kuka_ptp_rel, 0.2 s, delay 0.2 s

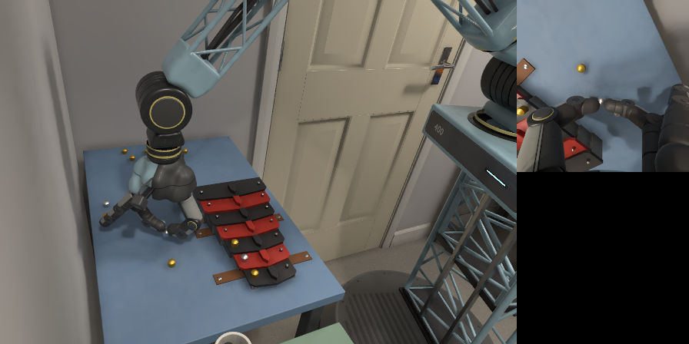R joints -2 52 8 90 -9 39 38, 798 90 33, 1 0 -100, 91 -42 0, 6, tips 0 -17 158, 30 117 164, 0 12 160, -30 116 164. Torso joints 524. Camera 743 665 555, -17 -83 -54, -99 13 11

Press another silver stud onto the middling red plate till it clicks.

PTP_REL {A1 0.87, A2 -3.36, A3 1.23, A4 6.09, A5 -1.00, A6 -2.33, A7 -3.44}
GRIP(0.0)
SET_thumb({thumb_x 0.0, thumb_y 1.6, thumb_z -1.2})
SET_index({index_x 0.0, index_y -7.1, index_z 5.7})
SET_middle({middle_x 0.0, middle_y -2.1, middle_z -1.1})
SET_ring({ring_x 0.0, ring_y -3.8, ring_z 2.6})
